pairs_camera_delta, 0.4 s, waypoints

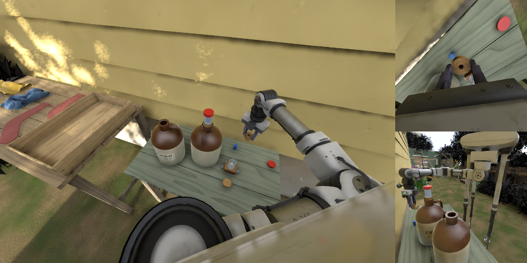R 268 19 686, 0 66 75, 67 55 -49, 41. Camera 687, 0 -66 -75

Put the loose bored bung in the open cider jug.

position x=-104 y=-101 z=-44 rotation rx=-0.1 ry=+0.4 rz=+0.4 grip=-4
